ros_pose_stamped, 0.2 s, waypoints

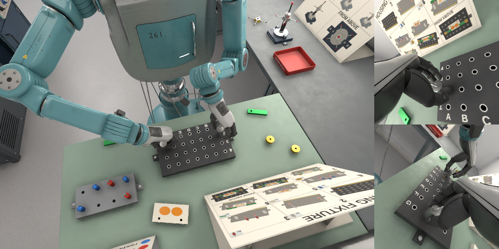R 435 -104 56, 0 0 -100, 0 100 0, 19, tips 15 25 124, 24 59 125, 7 59 125. L 437 105 56, 1 0 -100, -87 -49 -1, 35, tips 15 -22 124, 24 -72 125, 6 -72 125. Base. Camera 759 -77 719, -50 9 -86, 25 97 -4
right_pose: {position: {x: 0.4346, y: -0.1038, z: 0.0563}, orientation: {x: -0.001, y: -1.000, z: -0.001, w: 0.000}}
right_gripper: {position: 0.0186}
right_thumb: {thumb_x: 0.0148, thumb_y: 0.0254, thumb_z: 0.1243}
right_index: {index_x: 0.0235, index_y: 0.0587, index_z: 0.1252}
right_middle: {middle_x: 0.0065, middle_y: 0.0592, middle_z: 0.1252}
left_pose: {position: {x: 0.4366, y: 0.1046, z: 0.0561}, orientation: {x: -0.864, y: 0.503, z: -0.001, w: 0.003}}
left_gripper: {position: 0.0352}
left_thumb: {thumb_x: 0.0152, thumb_y: -0.0216, thumb_z: 0.1241}
left_index: {index_x: 0.0239, index_y: -0.0716, index_z: 0.1251}
left_middle: {middle_x: 0.0062, middle_y: -0.0720, middle_z: 0.1250}
base: {forward: 0.0000, left: 0.0000, turn_left: 0.000}

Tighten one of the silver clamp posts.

right_pose: {position: {x: 0.4346, y: -0.1038, z: 0.0553}, orientation: {x: -0.001, y: -1.000, z: -0.001, w: 0.000}}
right_gripper: {position: 0.0037}
right_thumb: {thumb_x: 0.0153, thumb_y: 0.0454, thumb_z: 0.1183}
right_index: {index_x: 0.0221, index_y: 0.0497, index_z: 0.1217}
right_middle: {middle_x: 0.0055, middle_y: 0.0497, middle_z: 0.1207}
left_gripper: {position: 0.0307}
left_thumb: {thumb_x: 0.0152, thumb_y: -0.0246, thumb_z: 0.1241}
left_index: {index_x: 0.0239, index_y: -0.0686, index_z: 0.1251}
left_middle: {middle_x: 0.0062, middle_y: -0.0690, middle_z: 0.1250}
base: {forward: -0.0001, left: -0.0001, turn_left: 0.000}
